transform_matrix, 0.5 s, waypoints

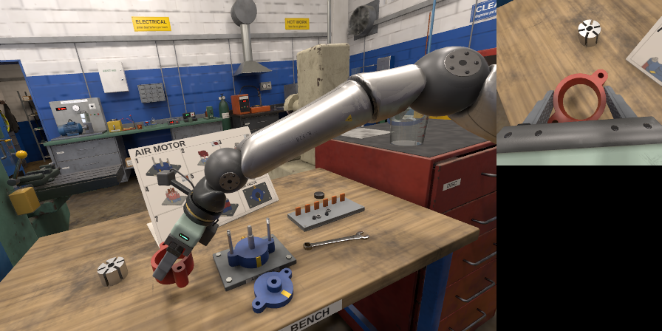R 751 -303 86, 61 -16 -78, -26 -97 0, 77. Base. Camera 623 102 377, -11 -95 -29, -98 15 -11
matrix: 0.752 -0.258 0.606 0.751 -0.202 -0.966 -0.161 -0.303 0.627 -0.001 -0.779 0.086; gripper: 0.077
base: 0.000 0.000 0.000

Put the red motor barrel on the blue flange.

matrix: 0.629 -0.584 0.513 0.718 -0.451 -0.812 -0.371 -0.314 0.633 0.002 -0.774 0.143; gripper: 0.067
